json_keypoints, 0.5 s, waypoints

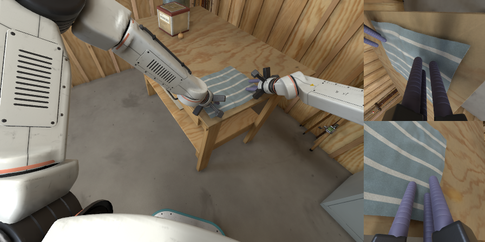R 825 -160 821, 65 41 -64, 54 34 77, 32. L 655 6 824, 58 -34 -74, -64 37 -67, 19. Camera 127 19 1368, 57 15 -80, 26 -97 0
{"right": {"points": [746.6, -209.2, 898.1, 811.0, -169.1, 801.6, 838.8, -151.6, 841.3]}, "left": {"points": [585.4, 46.4, 913.2, 642.7, 13.0, 811.3, 667.5, -1.2, 837.3]}}

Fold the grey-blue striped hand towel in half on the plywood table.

{"right": {"points": [712.7, -249.7, 894.7, 775.8, -209.1, 797.5, 804.0, -191.2, 837.2]}, "left": {"points": [549.7, 6.5, 910.7, 606.2, -26.9, 808.3, 631.5, -41.3, 834.4]}}
